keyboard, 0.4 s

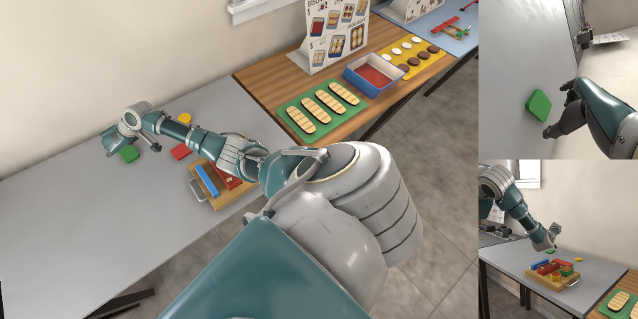R -428 632 386, -35 85 40, -75 0 -66, 65, tips 15 -6 124, 15 103 124, 6 43 74, -10 40 66, -21 39 60. Base. Camera 688, 0 88 47, 100 0 0

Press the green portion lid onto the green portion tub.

> f31 x16 thumb 0 2 0 index 0 -9 0
